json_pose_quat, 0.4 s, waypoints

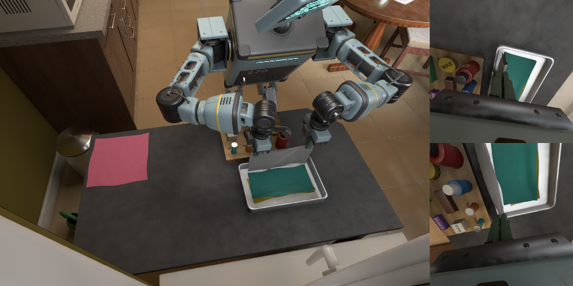R 498 -148 152, 0 -1 -100, 100 -1 0, 3. L 496 56 153, 1 0 -100, 100 0 1, 3. Base. Camera 978 -366 925, -58 8 -81, 15 99 -1
{"right": {"position": [0.498, -0.148, 0.152], "rotation": [0.003, 0.709, 0.705, -0.004], "gripper": 0.003}, "left": {"position": [0.496, 0.056, 0.153], "rotation": [0.003, 0.708, 0.706, 0.001], "gripper": 0.003}, "base": [0.000, 0.000, 0.000]}

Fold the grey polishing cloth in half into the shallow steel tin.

{"right": {"position": [0.520, -0.148, 0.125]}, "left": {"position": [0.517, 0.056, 0.125]}}
